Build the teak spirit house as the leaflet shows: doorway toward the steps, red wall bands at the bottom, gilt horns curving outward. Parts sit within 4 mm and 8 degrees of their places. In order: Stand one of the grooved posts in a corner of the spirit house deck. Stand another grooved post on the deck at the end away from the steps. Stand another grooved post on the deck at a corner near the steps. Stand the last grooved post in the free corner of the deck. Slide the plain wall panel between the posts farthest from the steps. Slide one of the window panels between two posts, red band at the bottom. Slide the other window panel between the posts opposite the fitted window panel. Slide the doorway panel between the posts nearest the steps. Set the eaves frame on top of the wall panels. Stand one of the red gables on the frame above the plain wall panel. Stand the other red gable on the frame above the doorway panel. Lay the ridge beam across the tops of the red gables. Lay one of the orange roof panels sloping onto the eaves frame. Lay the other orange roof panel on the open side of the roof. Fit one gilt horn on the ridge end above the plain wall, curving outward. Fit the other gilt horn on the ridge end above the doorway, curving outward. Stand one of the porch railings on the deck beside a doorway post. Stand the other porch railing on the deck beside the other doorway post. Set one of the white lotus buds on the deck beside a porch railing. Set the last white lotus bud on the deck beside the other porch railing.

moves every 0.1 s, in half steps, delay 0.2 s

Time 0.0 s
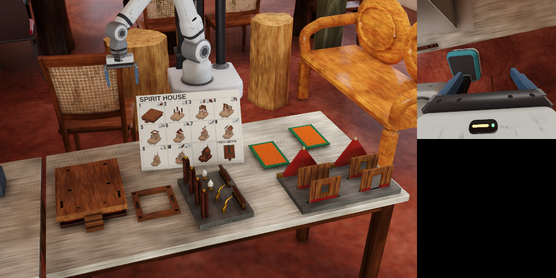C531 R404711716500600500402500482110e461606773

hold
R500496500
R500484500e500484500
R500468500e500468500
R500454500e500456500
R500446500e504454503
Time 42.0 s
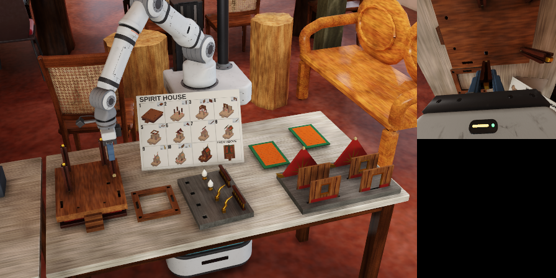C531 R404733605500600500472500596021e443611661

R493506499
hold
hold
hold
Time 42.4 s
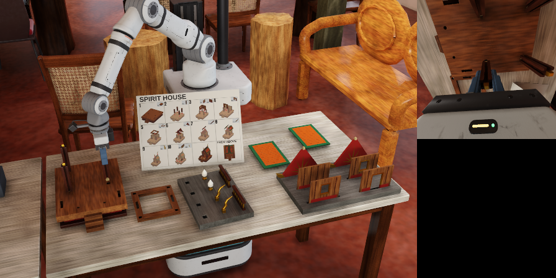C531 R401736605500600500473500596021e441614660

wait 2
R502508499
R503518496
R503522496
R501520497
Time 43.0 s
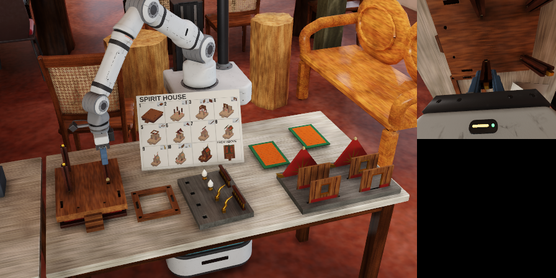C531 R401737605500600500473500596021e441615659

R500520500
R500522500
hold
R500506500500498500500
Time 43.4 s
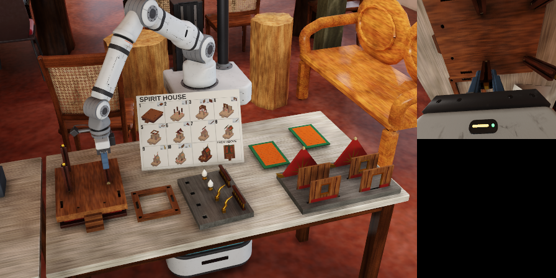C531 R402742604500600500473500596021e440617658

hold
hold
R500500500500500500514
hold
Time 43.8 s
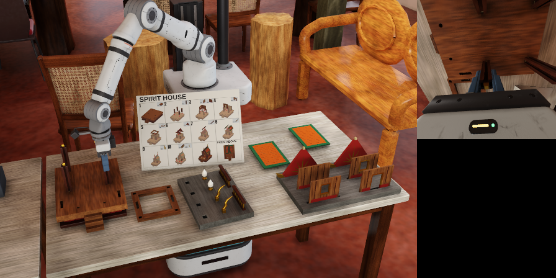C531 R402743604500600500472500596021e440618657

hold
hold
hold
hold
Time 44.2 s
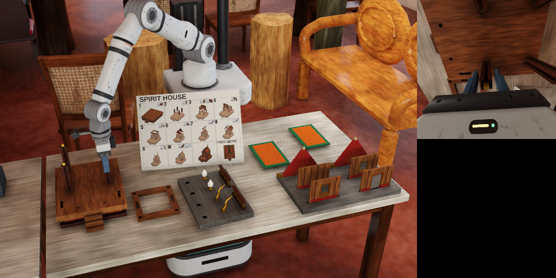C531 R402743604500600500472500596035e440618657

R500478500
R500456500
R501438502
R501432502
R504428500
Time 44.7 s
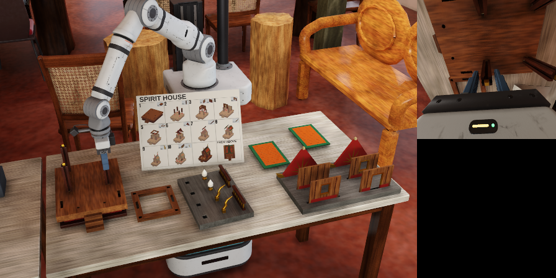C531 R402737604500600500472500596035e442613660

R513432500500500500495
R539454501
R567478502
R594498501
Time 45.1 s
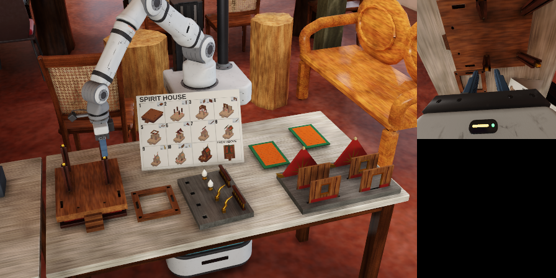C531 R404723604499600500472500596035e447605665

R607506501
R613510503
R613508503
R613510503
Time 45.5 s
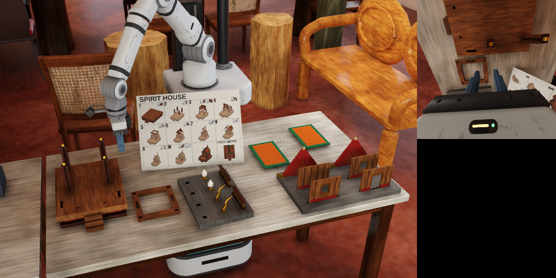C531 R423722604499600500472500596030e458600665

R613508503
R613510503
R613508503
R613510503
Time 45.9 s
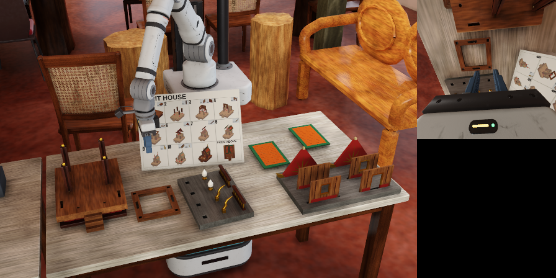C531 R447724605499600500472500596030e469597665

R613510503
R613510503
R613508503
R612508501
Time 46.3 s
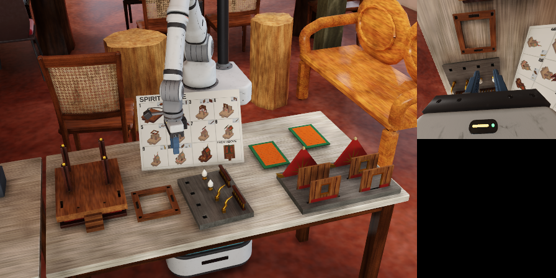C531 R471727605499600500472500596030e481596664

R612508501
R615510502501500497500
R615510502
R613508503
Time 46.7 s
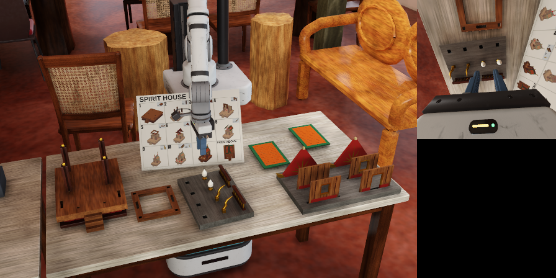C531 R494728605499600500472500596030e493596663

R612508501
R613508503
R613510503
R613510503
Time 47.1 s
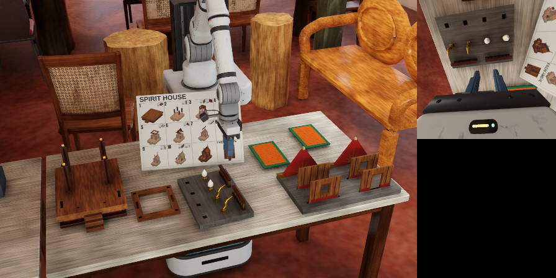C531 R518730606499600500472500596030e506599662

R612508501
R612508501
R612510501
R613510503
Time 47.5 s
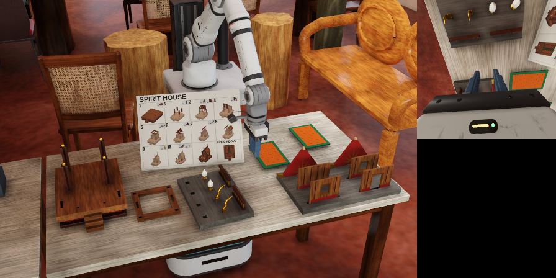C531 R542732606499600500472500596030e519604662

R613508503
R613508503
R613510503
R610514502
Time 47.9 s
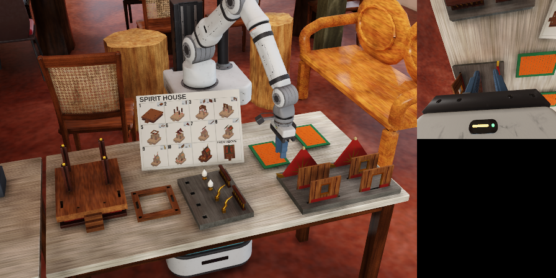C531 R566734606499600500472500596030e532611662

R603516501
R578526501
R548532501
R521522500
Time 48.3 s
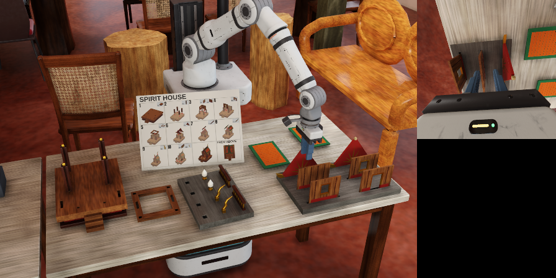C531 R588738607499600500472500596030e543621662

R506508499
hold
R500498500499500498500
R500498500
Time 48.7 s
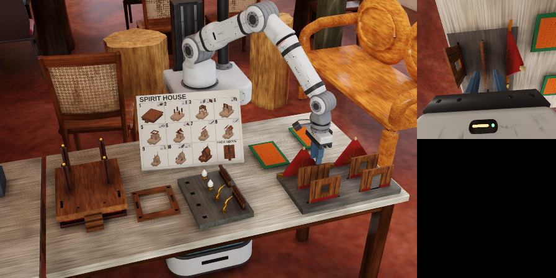C531 R592742607499600500472500596030e545624661

hold
hold
hold
R497512495
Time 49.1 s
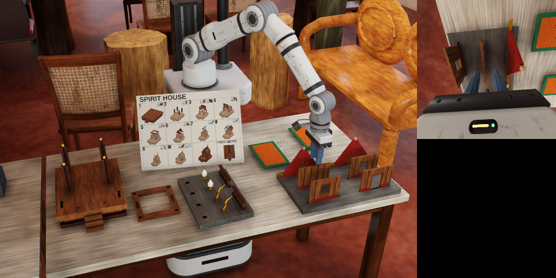C531 R592741606500600500472500596030e545623661

R493526488501500502500
R494540489
R497546495
R500542500
R500534500
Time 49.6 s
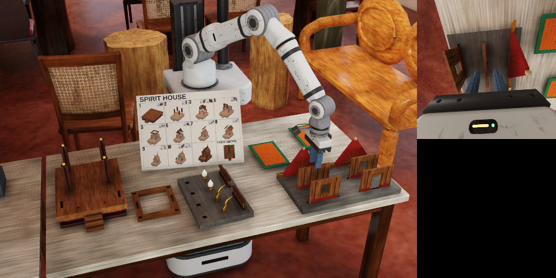C531 R591747605499600500472499596030e546629658

R500520500
hold
hold
R500498500500500500470
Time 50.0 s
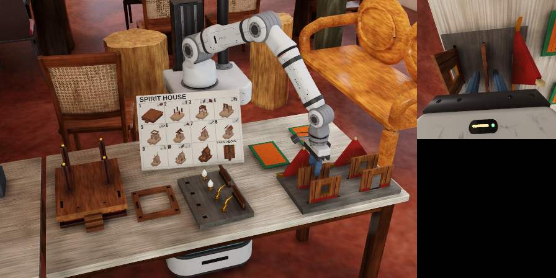C531 R591754605499600500472499596030e547632657

hold
hold
hold
hold
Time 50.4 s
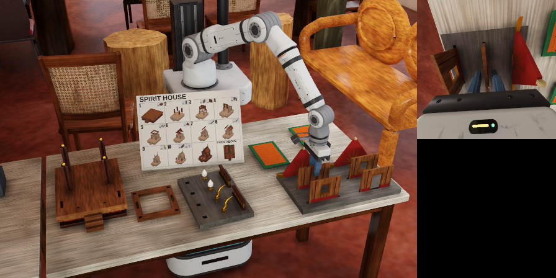C531 R591754605499600500472499596015e547632657

hold
hold
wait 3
R498480501
R498456501
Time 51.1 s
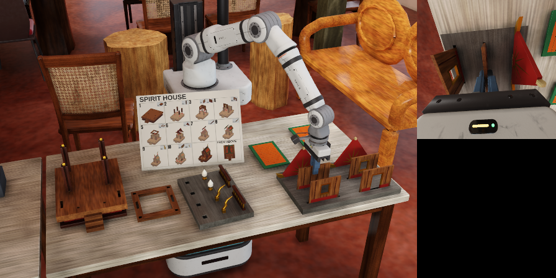C531 R591754605499600500472499596006e547632657

R492428502
R477418503
R447428506
R417450511
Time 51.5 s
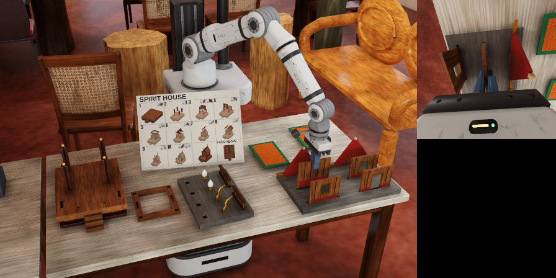C531 R590743605499600500472500596006e543623660

R397468512
R391478513
R387482513
R387482513
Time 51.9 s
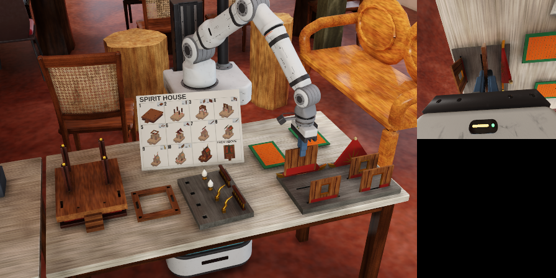C531 R573733607500600500472500596006e532610663

R387482513
R387482513
R387482513
R387482513
